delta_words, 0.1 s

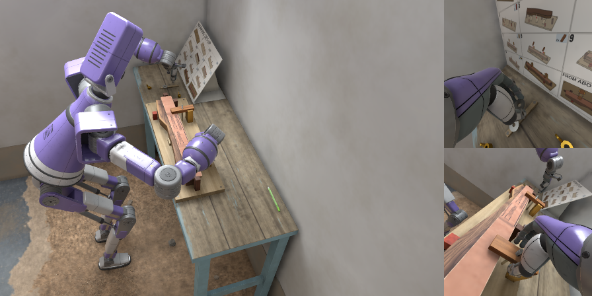R -9 1218 1154, -1 100 -1, -34 1 94, 44, tips 15 17 124, 24 76 125, 6 76 125, -10 40 66. L -184 1267 1758, 0 100 0, 1 0 -100, 18, tips 15 -31 123, 24 -64 125, 5 -63 124, -10 -42 56. Base. Camera 2107, 5 72 70, 100 -7 0

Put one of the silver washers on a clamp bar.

R right 1 up 21 near 3 cw 1 open 1t500500500i500500500m500500500r500500499 L right 5 up 46 near 21 cw 2 close 15t503476491i498514495m500511495r500500499
